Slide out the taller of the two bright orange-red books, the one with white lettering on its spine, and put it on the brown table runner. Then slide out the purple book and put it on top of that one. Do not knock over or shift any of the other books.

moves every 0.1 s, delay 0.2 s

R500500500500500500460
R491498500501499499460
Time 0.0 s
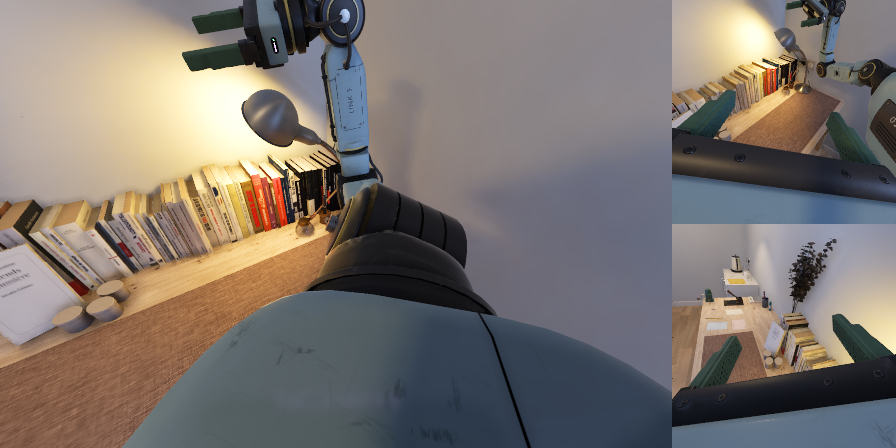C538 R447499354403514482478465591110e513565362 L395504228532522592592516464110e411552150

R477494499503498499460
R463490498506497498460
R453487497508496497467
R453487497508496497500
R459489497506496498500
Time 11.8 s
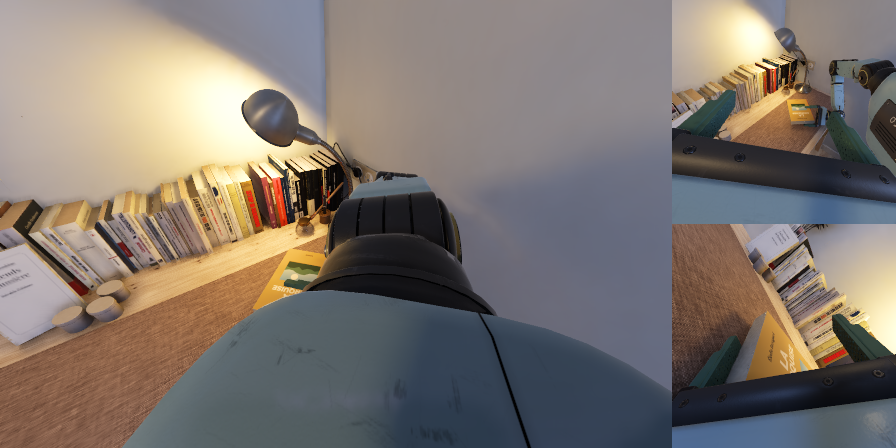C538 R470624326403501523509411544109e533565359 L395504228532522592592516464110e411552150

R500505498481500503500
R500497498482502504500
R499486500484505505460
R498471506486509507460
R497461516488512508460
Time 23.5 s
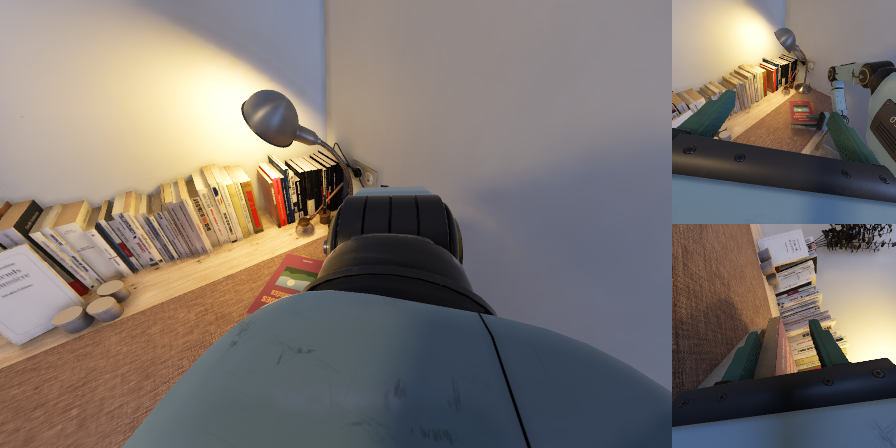C538 R466622314404502526501401511058e531573355 L395504228532522592592516464110e411552150

R498499493
R498500493
hold
hold
hold
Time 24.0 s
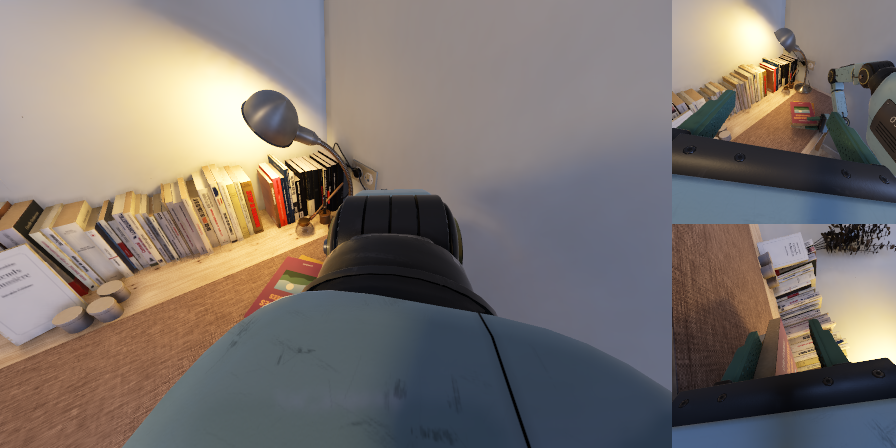C538 R465622310404501527502401512058e531576354 L395504228532522592592516464110e411552150

R500505500
R500510500500500500530
R500508500
R500503500
hold
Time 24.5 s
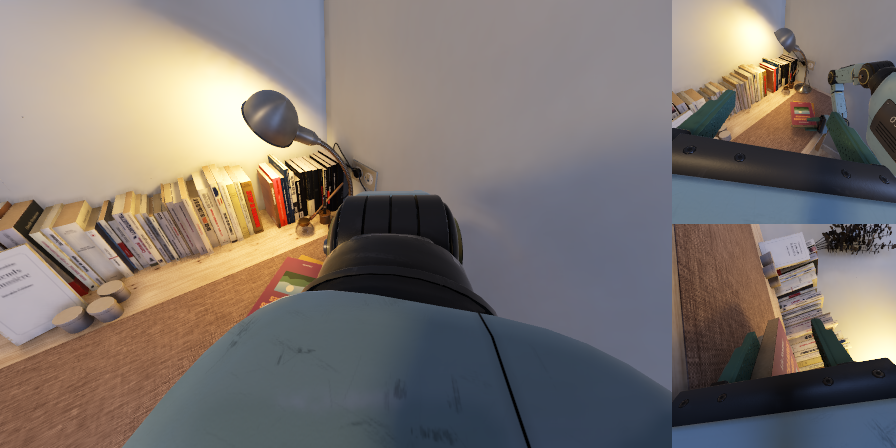C538 R465625310404501527502401512070e531578353 L395504228532522592592516464110e411552150

R499500498
R498500492
R496497486
R498486482495500501500
R500474482490500503500
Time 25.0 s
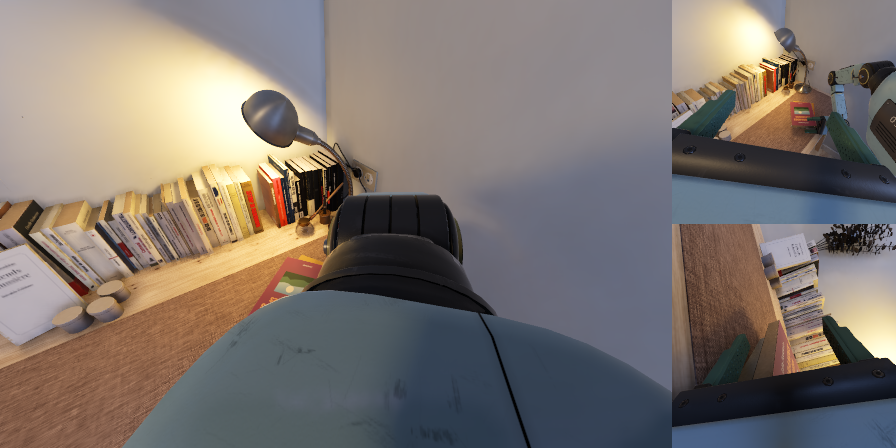C538 R464625307404501527502401512088e531580351 L395504228532522592592516464110e411552150

R504465487487500504500
R506462491485499504500
R505465494486499504500
R504472496489500504500
R503485498494500502500
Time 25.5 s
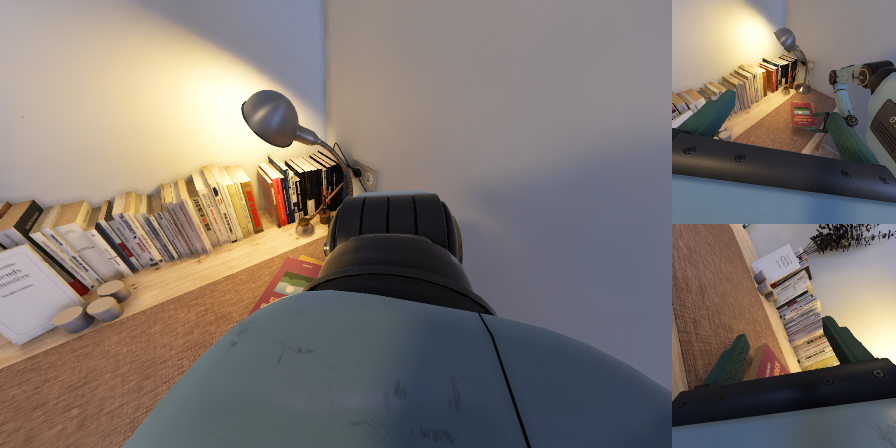C538 R466607300403502526508407535088e533576353 L395504228532522592592516464110e411552150

hold
hold
hold
hold
hold
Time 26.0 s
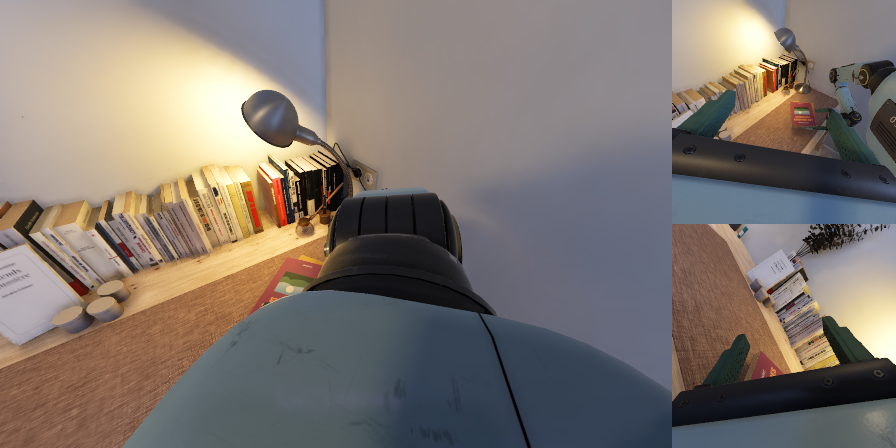C538 R466604300403501526509409540088e534575354 L395504228532522592592516464110e411552150

hold
hold
hold
hold
hold
